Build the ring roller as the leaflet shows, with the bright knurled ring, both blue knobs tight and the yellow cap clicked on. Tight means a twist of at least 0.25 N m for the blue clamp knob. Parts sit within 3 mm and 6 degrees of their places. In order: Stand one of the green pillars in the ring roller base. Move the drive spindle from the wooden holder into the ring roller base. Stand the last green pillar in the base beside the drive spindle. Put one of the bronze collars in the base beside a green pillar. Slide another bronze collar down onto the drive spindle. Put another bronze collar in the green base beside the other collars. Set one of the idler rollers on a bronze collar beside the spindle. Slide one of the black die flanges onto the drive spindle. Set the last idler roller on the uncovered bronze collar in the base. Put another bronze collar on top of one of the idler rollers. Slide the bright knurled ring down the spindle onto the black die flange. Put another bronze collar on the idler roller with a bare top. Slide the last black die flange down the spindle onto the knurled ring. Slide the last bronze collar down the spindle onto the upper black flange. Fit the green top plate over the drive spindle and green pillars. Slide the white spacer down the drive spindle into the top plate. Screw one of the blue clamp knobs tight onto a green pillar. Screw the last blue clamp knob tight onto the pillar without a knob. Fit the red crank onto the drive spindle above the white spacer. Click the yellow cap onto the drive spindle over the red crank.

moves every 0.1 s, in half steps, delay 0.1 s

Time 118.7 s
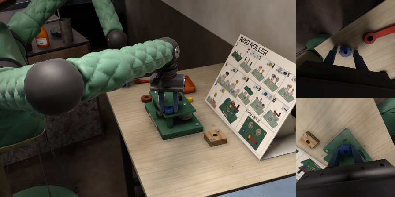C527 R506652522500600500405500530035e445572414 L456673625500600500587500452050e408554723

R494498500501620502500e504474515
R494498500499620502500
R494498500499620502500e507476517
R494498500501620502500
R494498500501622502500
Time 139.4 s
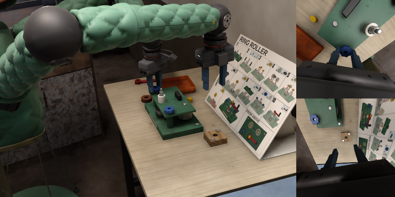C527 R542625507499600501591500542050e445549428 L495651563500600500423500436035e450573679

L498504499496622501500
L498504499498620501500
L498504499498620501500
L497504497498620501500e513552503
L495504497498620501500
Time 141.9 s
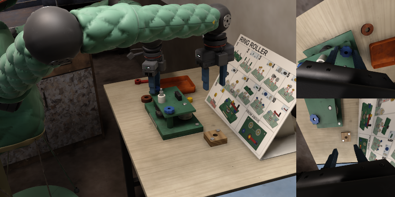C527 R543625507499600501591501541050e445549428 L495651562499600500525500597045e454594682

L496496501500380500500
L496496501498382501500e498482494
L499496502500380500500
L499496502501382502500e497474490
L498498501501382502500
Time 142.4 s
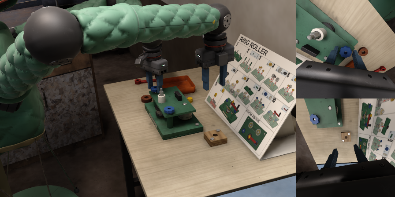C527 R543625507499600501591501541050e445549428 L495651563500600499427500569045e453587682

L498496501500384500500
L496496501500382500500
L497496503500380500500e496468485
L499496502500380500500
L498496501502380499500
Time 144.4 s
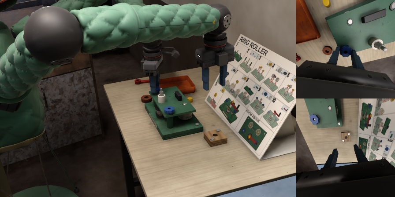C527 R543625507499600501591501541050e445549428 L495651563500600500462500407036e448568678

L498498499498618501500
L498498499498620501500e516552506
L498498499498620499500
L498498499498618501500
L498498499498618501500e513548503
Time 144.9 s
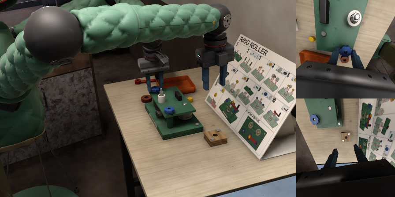C527 R543625507499600501591501542050e445549428 L495651563500600500401500486036e451579680

L497498497496620501500
L497498497496620501500
L495498497498620501500
L495498497498618501500e510536497
L495498497498616501500
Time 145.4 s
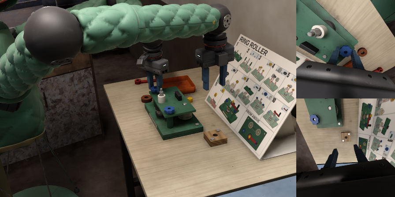C527 R543625507499600501591501541050e445549428 L495652563500600500438500578036e453588682

L495498497498618501500
L496498499496618501500
L494498500496618501500
L494498500498620501500e509534494
L494498500498620501500
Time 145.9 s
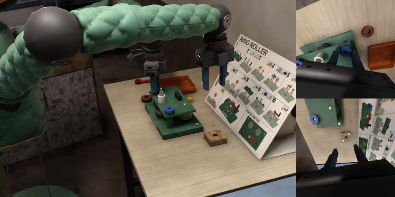C527 R543625507499600501591501541050e445549428 L495652563500600500535500594036e455595682

L494498500498612501500
L494498500498574501500
hold
hold
hold
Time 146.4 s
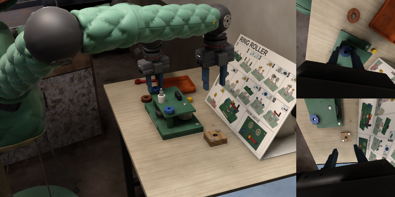C527 R543625507499600501591501541050e445549428 L495652563500600500589500545036e455599682

L498496501500500500500
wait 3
L496496501498496501510
L496496501499486502509
L494496502499448502500
L496498501500408500500
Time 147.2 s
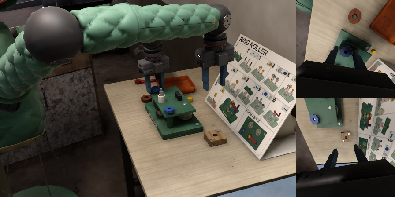C527 R543625507499600501591501541050e445549428 L495652562499600500585501552044e455599682

L498498501500386500500
L498498501500382500500e500480492
L499496502501382502500
L498496501501380502500
L498496501500382500500
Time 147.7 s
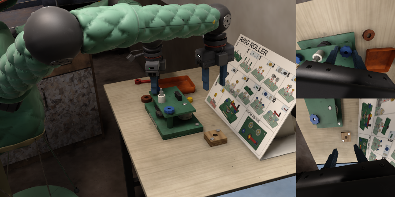C527 R543625507499600501591501541050e445549428 L495652563499600499502501600045e454594682

L498496501500380500500e499478490
L497496503500380500500
L497496503500382500500
L498496501500380500500
L498498501501382502500e499476488
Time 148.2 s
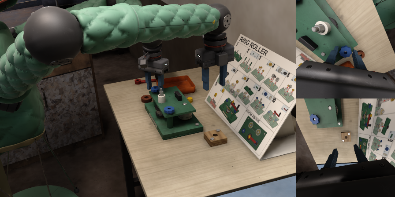C527 R542625507499600501591501541050e445549428 L495652563500600499414500551045e453587682

L498498501501380502500
L499496502500382500500
L497496503502384499500
L496496501500380500500e495466483
L496496501500378500500
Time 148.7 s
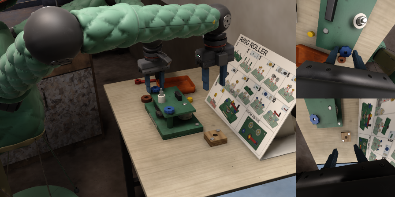C527 R543625507499600501591501541050e445549428 L495652563499600499413499451045e451579681

L498496501500378500500
L498496501501382502500
L496498501501380502500e494464477
L498496501502382499500
L496496501502388499460
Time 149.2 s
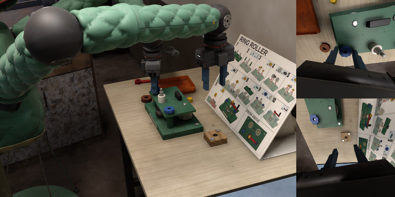C527 R543625507499600501591501541050e445549428 L495652563499600499501499400045e448568677

L496496501500426500460
L499496502500470500460
L498496501500536500500
L498496501498590501500
L498496501498616499500e521558515
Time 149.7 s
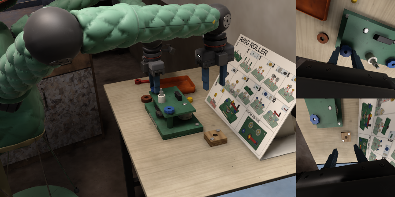C527 R543625507499600501591501541050e445549428 L495652563500600500527500404035e447562675

L500496500498624499500
L500496500498622499500
L499496498498622499500e519556507
L499496498498622499500
L499496498496624499500
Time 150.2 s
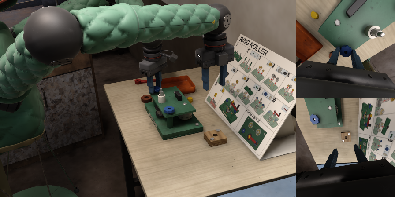C527 R543625507499600501591501541050e445549428 L495652563499600501429500430035e450574679

L499496498496622501500e514552507
L497496497496618501500
L497496497496616501500
L497496497496618501500
L497496497496618501500e512544499
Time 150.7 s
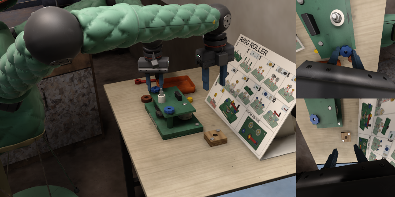C527 R543625507499600501591501542050e445549428 L495652563500600500403500526035e452583681

L495496497498618501500
L495496497498618501500
L495496497498618501500
L495496497498616501500e509536495
L493496498498614501500
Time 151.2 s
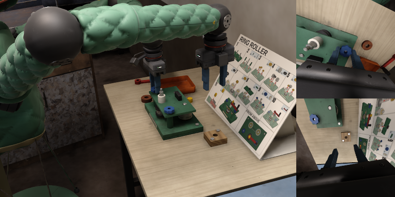C527 R543625507499600501591501541050e445549428 L495652563500600500473500596035e454592682

L493496498498618501500
L494496500498618501500
L494496500498618501500e507532496
L494496500498616501500
L494496500499600502500
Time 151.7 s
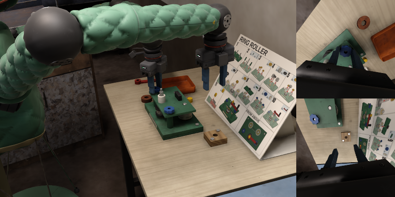C527 R543625507499600501591501541050e445549428 L495652563500600500568500574035e455597682

L494496502499558502500
hold
L494496502499504502500
hold
hold
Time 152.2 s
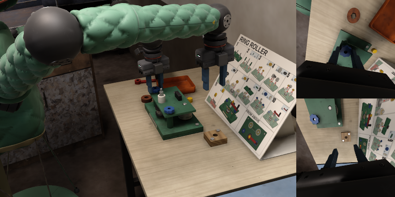C527 R543625507499600501591501541050e445549428 L495652562500600500589500545035e455600682

L498496501500500500500
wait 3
L496496501498496501510
L494496502498486501500
L494496502499448502500
L496496501501408502500
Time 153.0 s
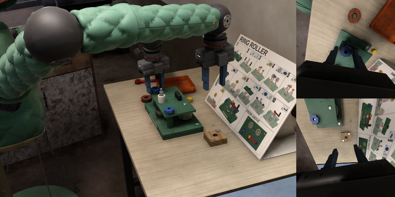C527 R543625507499600501591501541050e445549428 L495652562500600500587500549045e455600683

L498498501500388500500
L498498501500382500500e500480492
L499498502500382500500
L499494502501380502500
L499496502501378502500
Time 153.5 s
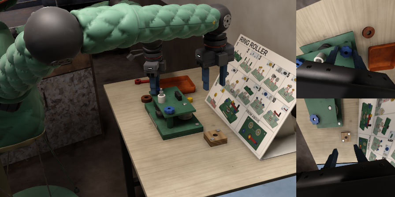C527 R543625507499600501591501541050e445549428 L495652562499600499514501599045e455595682

L499496502500380500500
L498496501500382500500e499478490
L496498501500380500500
L496496501501380502500
L498496501500382500500
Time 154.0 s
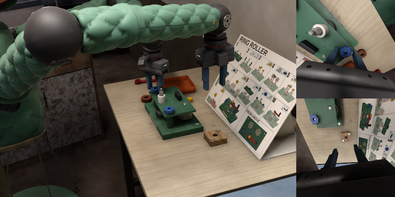C527 R543625507499600501591501541050e445549428 L495652563499600499419500559045e453588682

L498496501500380500500e498472486
L498496501502380499500
L497496503501382502500
L497498503501384502500
L499498502500380500500e496468485
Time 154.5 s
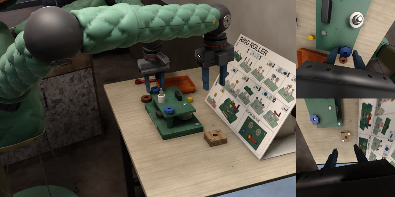C527 R542625507499600501591501541050e445549428 L495652562499600499408499460045e452580681

L498496501502382499500
L496494499500380500500
L496496501500380500500
L499498502500382500500e493462475
L498496501500386500460
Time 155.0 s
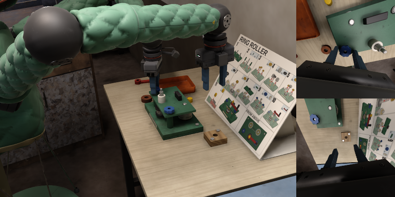C527 R542625507499600501591501541050e445549428 L495652563500600499489499401045e449570678

L496496501501424502460
L496496501501472502460
L498496501500538500490
L498496501500590500490
L498496501500618500490
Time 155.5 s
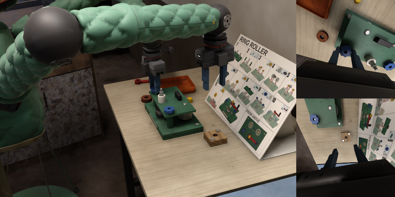C527 R543625507499600501591501541050e445549428 L495652563500600499534499406035e447564676

L498498501499622498500e519556509
L498498501498624499500
L500498500498624499500
L499498498498624499500e516552506
L499498498498618499500
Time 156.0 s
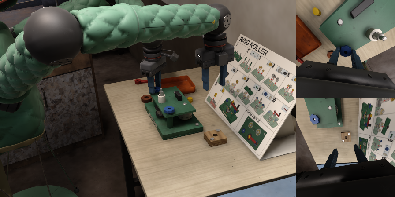C527 R542625507499600501591501541050e445549428 L495652563499600500436500423035e451576680

L498498499496616499500
L498498499496616501500
L497498497496618501500e513546501
L497498497498616501500
L497498497498616501500
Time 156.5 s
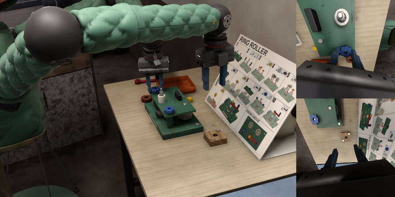C527 R543625507499600501591501541050e445549428 L495652563500600500401500516035e453585681

L495498497496618501500
L495498497496618501500
L495498497498616501500e509536495
L495498497498618501500
L495498497498618501500
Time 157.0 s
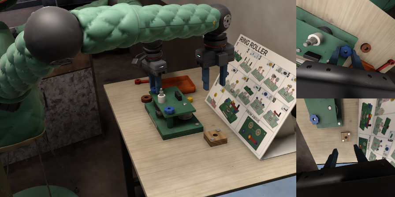C527 R543625507499600501591501541050e445549428 L495652563500600500461500592035e454592682

L494498500498620501500
L494498500498616501500e507532496
L494498500498616501500
L494498500498616501500
L494496500498604501500
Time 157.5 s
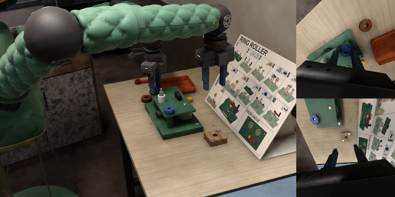C527 R543625507499600501591501541050e445549428 L495652563500600500558500581035e455598682

L494496500498564501500
L494496502499524502500
hold
hold
L498496501500500500500
hold
